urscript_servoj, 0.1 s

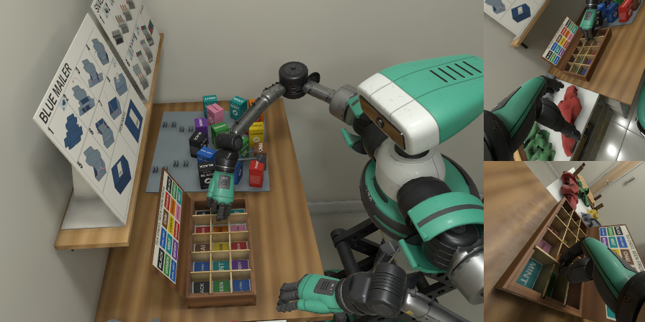R joints 103 59 -100 106 107 -43 -48, 523 -127 66, 22 2 -98, 13 99 5, 0, tips 14 41 124, 24 53 126, 6 54 124, -10 43 56, -22 41 51. L joints 97 102 -59 130 115 -73 -9, 375 299 247, 0 -1 -100, -77 64 -1, 96, tips 15 12 123, 21 -106 124, 4 -106 125, -13 -107 122, -28 -104 102. Torso joints 191. Base. Camera 571 683 1026, -10 -73 -68, -99 14 -1
servoj([1.7918, 1.0261, -1.7449, 1.8575, 1.8737, -0.7590, -0.8360]) # right
rq_move(255) # right
set_thumb([0.014, 0.041, 0.124]) # right
set_index([0.024, 0.053, 0.126]) # right
set_middle([0.006, 0.054, 0.124]) # right
set_ring([-0.010, 0.043, 0.056]) # right
set_little([-0.022, 0.041, 0.051]) # right
servoj([1.6939, 1.7867, -1.0317, 2.2632, 2.0018, -1.2750, -0.1572]) # left
rq_move(0) # left
set_thumb([0.015, 0.012, 0.123]) # left
set_index([0.021, -0.106, 0.124]) # left
set_middle([0.004, -0.106, 0.125]) # left
set_ring([-0.013, -0.107, 0.122]) # left
set_little([-0.028, -0.104, 0.102]) # left
set_torso([0.191])
set_base([0.000, 0.000, 0.0000])

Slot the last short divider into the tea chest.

servoj([1.7804, 1.0232, -1.7481, 1.8545, 1.8656, -0.7487, -0.8399]) # right
set_thumb([0.025, 0.090, 0.088]) # right
set_index([0.016, 0.024, 0.109]) # right
set_middle([0.004, 0.029, 0.107]) # right
set_ring([-0.010, 0.044, 0.056]) # right
set_little([-0.021, 0.041, 0.051]) # right
set_base([0.000, 0.000, 0.0001])
